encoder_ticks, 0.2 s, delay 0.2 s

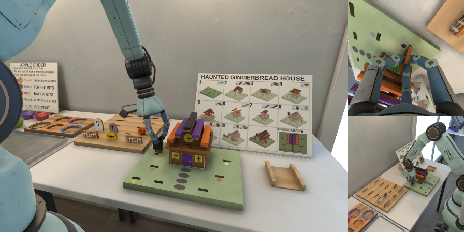R joints 1 31 112 -24 37 19, 421 -69 73, -9 -24 -97, 100 -2 -9, 7, tips 0 -13 146, 8 7 145, -9 7 145. Torso joints 284. Base. Camera -130 -293 373, 90 27 -34, 28 -96 -2
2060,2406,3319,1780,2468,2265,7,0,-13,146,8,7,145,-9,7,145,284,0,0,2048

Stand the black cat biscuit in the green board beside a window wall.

2060,2420,3319,1773,2455,2275,0,0,-7,143,4,3,143,-5,3,143,284,0,0,2048
